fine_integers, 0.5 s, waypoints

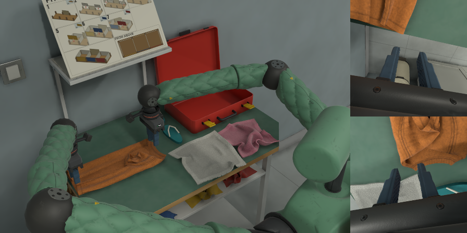R 768 156 916, 0 -1 -100, 100 1 0, 30. L 755 495 914, 0 0 -100, -100 -1 0, 30. Camera -408 791 1978, 69 -43 -58, -55 -83 -3
76769,15581,91599,22056,22278,-45,2988,75503,49531,91377,22252,-22105,-16,2997

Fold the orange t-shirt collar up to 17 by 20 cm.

80511,19518,89404,22066,22286,-115,3988,75512,49574,91348,22254,-22108,-8,2997
